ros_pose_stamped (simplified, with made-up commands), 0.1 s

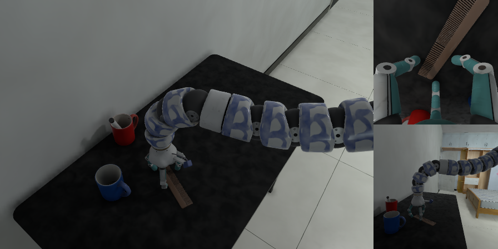R 591 351 19, 1 -4 -100, -19 98 -4, 72, tips 0 -44 146, 38 22 146, -38 22 146. Camera 49 469 833, 65 -23 -72, -32 -95 1
pose: {position: {x: 0.5910, y: 0.3514, z: 0.0190}, orientation: {x: -0.095, y: 0.995, z: -0.022, w: 0.001}}
gripper: {position: 0.0719}
thumb: {thumb_x: 0.0000, thumb_y: -0.0437, thumb_z: 0.1456}
index: {index_x: 0.0384, index_y: 0.0221, index_z: 0.1457}
middle: {middle_x: -0.0378, middle_y: 0.0220, middle_z: 0.1457}

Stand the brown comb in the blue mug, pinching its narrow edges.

pose: {position: {x: 0.5918, y: 0.3516, z: 0.0082}, orientation: {x: -0.092, y: 0.996, z: -0.019, w: 0.002}}
gripper: {position: 0.0617}
thumb: {thumb_x: 0.0000, thumb_y: -0.0377, thumb_z: 0.1396}
index: {index_x: 0.0334, index_y: 0.0191, index_z: 0.1397}
middle: {middle_x: -0.0328, middle_y: 0.0190, middle_z: 0.1397}
